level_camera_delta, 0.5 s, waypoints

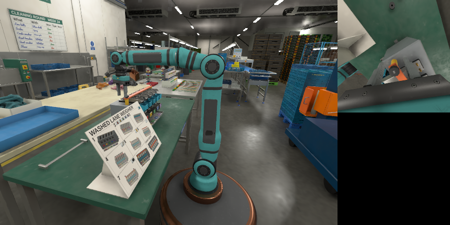R -296 257 1023, 0 100 0, -82 0 57, 53. Base. Camera 531, 1 34 94, 100 -2 0

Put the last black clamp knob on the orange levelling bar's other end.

R391611394500426500500 B500500500
